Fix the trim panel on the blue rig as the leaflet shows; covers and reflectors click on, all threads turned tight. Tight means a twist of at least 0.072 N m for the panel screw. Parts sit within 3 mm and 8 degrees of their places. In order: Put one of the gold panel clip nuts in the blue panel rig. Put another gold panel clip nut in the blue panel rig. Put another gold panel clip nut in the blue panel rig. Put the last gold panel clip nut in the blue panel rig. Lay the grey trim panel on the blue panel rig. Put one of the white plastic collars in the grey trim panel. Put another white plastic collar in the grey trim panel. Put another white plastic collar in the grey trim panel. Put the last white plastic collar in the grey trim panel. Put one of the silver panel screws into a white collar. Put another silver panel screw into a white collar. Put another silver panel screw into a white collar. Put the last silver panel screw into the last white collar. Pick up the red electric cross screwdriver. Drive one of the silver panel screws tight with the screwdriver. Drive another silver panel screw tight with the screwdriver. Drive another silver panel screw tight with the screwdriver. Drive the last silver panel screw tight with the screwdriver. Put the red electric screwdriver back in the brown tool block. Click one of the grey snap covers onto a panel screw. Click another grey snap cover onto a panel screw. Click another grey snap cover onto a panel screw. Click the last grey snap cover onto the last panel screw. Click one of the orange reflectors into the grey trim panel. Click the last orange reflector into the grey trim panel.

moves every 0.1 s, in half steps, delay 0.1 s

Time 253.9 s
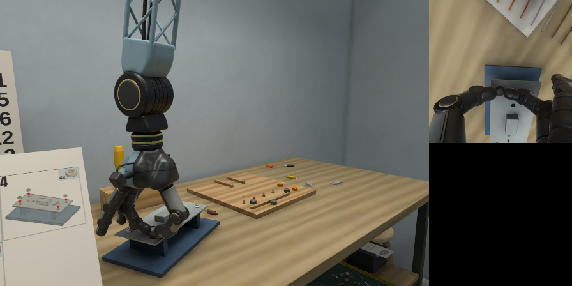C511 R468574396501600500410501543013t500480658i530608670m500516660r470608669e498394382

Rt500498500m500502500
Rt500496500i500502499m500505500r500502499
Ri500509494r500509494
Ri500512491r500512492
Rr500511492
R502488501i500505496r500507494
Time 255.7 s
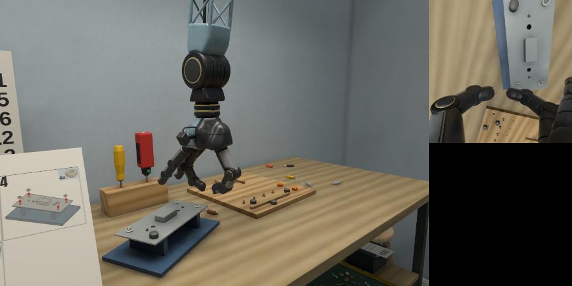C511 R498562429501600500420501560022t500476658i530625657m500521660r470624657e518380412

R580504592500522500500
R582506592500522500500
R582504593500522500500
R582504592500522500500
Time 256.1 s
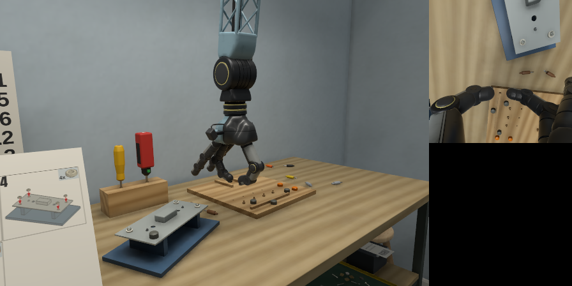C511 R515563448500600499430501571022t500476658i530625657m500521660r470624657e531381428

R582504592500522500500e564510557
R582504592500520500500e564514555
R582504593500520500500
R582504592500518500500
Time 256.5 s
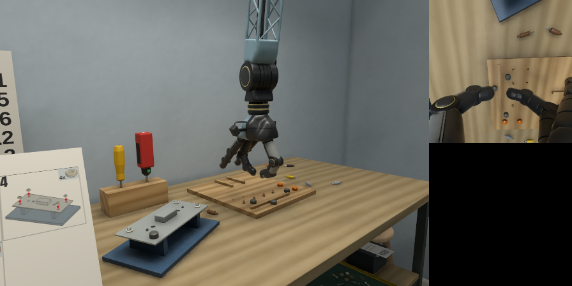C511 R532564467500600499442501581022t500476658i530625657m500521660r470624657e545383441

R583504591500518500500
R578510588503516499500
R572520581503514499500
R557538563500510500500
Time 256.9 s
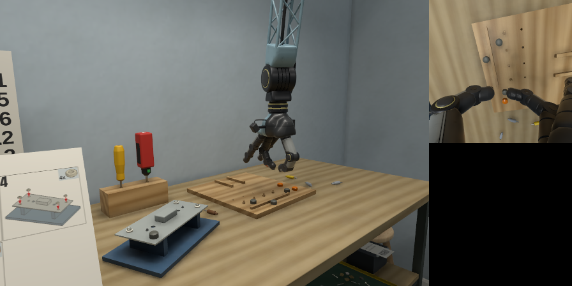C511 R549565486500600499453501588022t500476658i530625657m500521660r470624657e560386451

R536554540500508500500
R516560517
R503550504
R498532499
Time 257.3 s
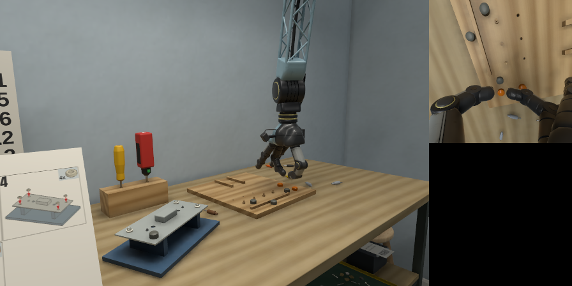C511 R558575496501600498458502591022t500476658i530625657m500521660r470624657e566397458

hold
hold
hold
hold
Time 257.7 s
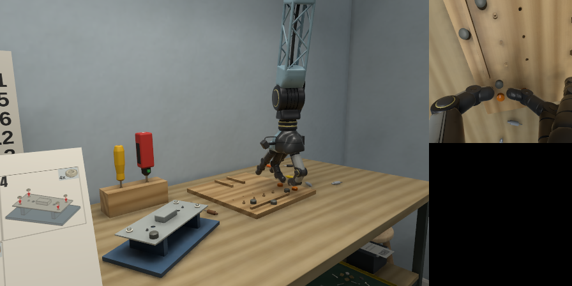C511 R557579496501600499458501591022t500476658i530625657m500521660r470624657e566401459

R500500500
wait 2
R501508498
R499518497
R499522497
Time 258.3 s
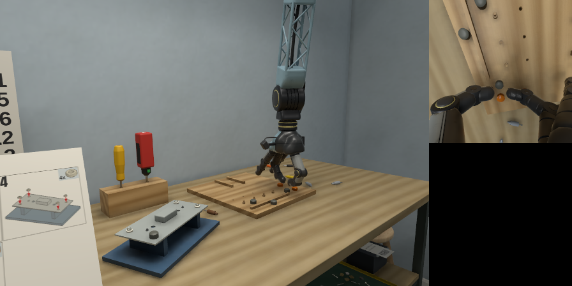C511 R558581496501600499458501591022t500476658i530625657m500521660r470624657e566401459

R498520499
R501516498
R501512498
hold
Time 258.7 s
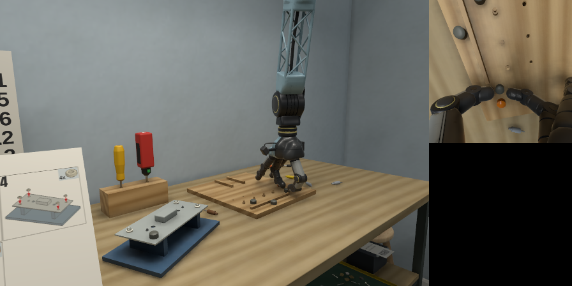C511 R557585495501600499458501591022t500476658i530625657m500521660r470624657e565405460

hold
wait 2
Rt500502500m500498500
Rt500505500m500495500
Rm500495500
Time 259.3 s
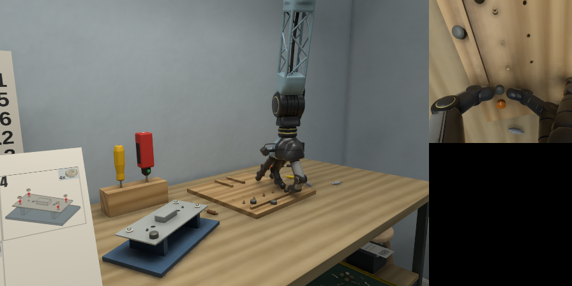C511 R557585495501600499458501591020t500477658i530625657m500520660r470624657e565406460

Rt500504500m500494500
Rt500503500m500494500
Rt500503500m500494500
Rt500500499i500498502m500497498r500499501
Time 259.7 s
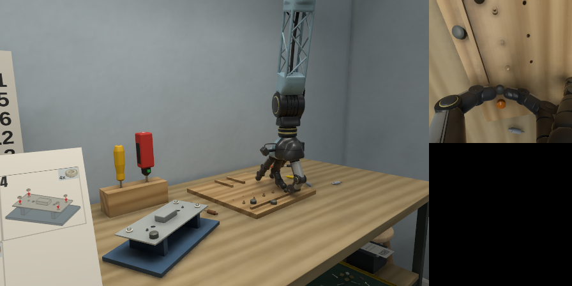C511 R557585495501600499458501591011t500481659i530625657m500515661r470624657e565406460

Rt500501498i500493506m500497497r500495504
Ri500493506r500494505
R500498500t500504498i500492506m500496498r500493506
R500492500i500493505r500494505
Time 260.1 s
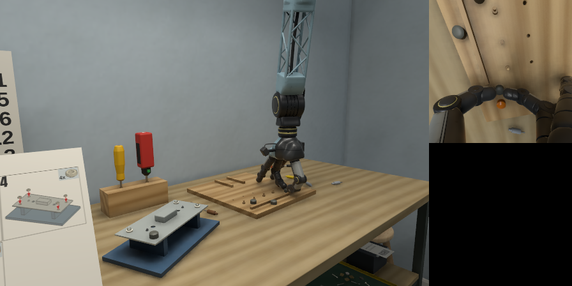C511 R557585495501600499458501591011t500480658i530619662m500514660r470620661e565406460

R500486500i500493505r500493505
R500478500i500493504r500492505
R501464498
R497448496
